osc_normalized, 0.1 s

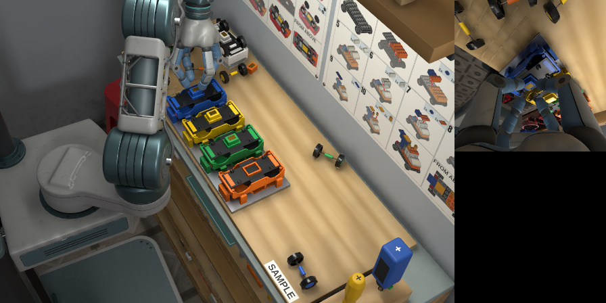R 420 171 128, -19 -31 -93, 14 -95 29, 38, tips 0 -28 158, 28 0 157, 0 28 158, -28 0 157. Base. Camera 51 -813 1135, 26 57 -78, 91 -42 0

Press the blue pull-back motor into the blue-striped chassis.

[-0.002, -0.006, 0.011, 0.086, -0.057, -0.009, 0.52, 0.000, 0.000, 0.000, 0.000, 0.000, 0.000, 0.000, 0.000, 0.000, 0.000, 0.000, 0.000, 0.000, 0.000, 0.000]
